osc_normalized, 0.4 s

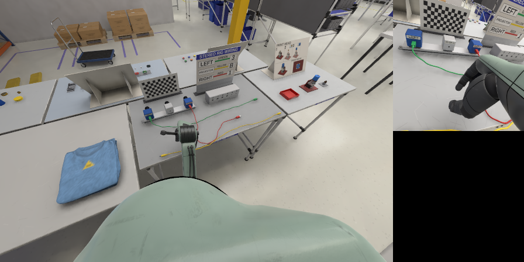R 547 -73 95, 14 27 -95, 89 -46 0, 14, tips 19 33 149, 21 80 150, 8 52 89, -13 49 80. Base. Head -20 54. Camera 99 -25 748, 55 -20 -81, -35 -94 0

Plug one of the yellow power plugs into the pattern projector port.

[-0.281, 0.216, -0.078, -0.093, 0.027, 0.376, 0.75, 0.000, 0.000, 0.000, 0.000, 0.000, 0.000, 0.000, 0.000, 0.000, 0.000, 0.000, 0.000, 0.000, 0.000, 0.000, 0.000, 0.000]
